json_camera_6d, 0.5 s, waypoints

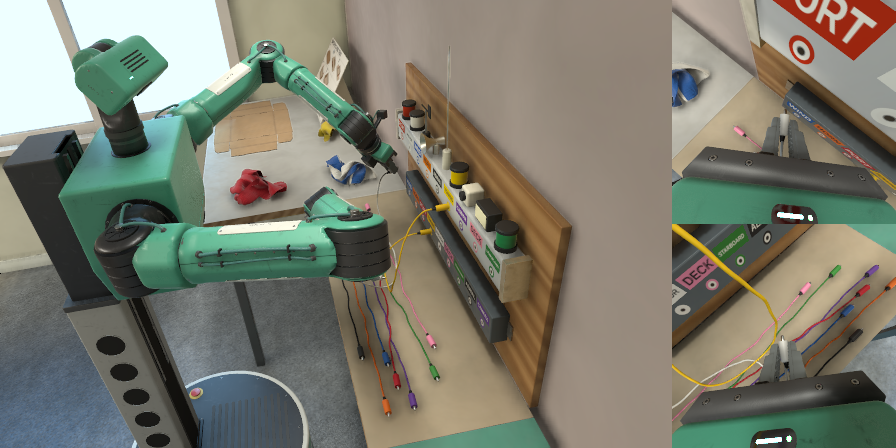R 95 119 1235, 60 77 22, -43 54 -72, 13. L 163 -165 1512, 53 43 73, 62 38 -68, 13. Base. Camera 913, -10 -82 -56
{"right": {"position": [0.095, 0.119, 1.235], "rotation": [0.672, -0.337, -0.659, -0.435, 0.541, -0.720], "gripper": 0.013}, "left": {"position": [0.163, -0.165, 1.512], "rotation": [0.573, -0.817, 0.067, 0.625, 0.383, -0.680], "gripper": 0.013}, "base": [0.000, 0.000, 0.000]}

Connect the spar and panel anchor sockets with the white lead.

{"right": {"position": [0.162, 0.059, 1.294], "rotation": [0.753, -0.504, -0.423, -0.080, 0.568, -0.819], "gripper": 0.000}, "left": {"position": [0.154, -0.200, 1.451], "rotation": [0.705, -0.698, -0.130, 0.344, 0.496, -0.797], "gripper": 0.000}, "base": [0.000, 0.000, 0.000]}
